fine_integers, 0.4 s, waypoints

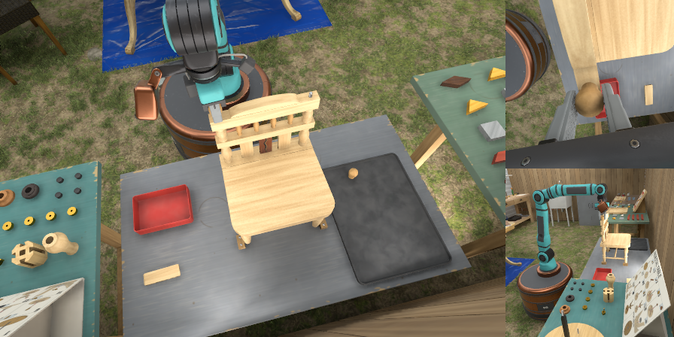R 264 -593 429, 0 0 -100, 44 -90 0, 30. Base. Camera 460 -1000 970, -13 45 -88, 98 18 -6
26439,-59304,42871,-30566,-7163,48,2995,0,0,0

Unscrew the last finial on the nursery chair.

26404,-59361,42835,-29728,-10056,61,21,5,1,-1
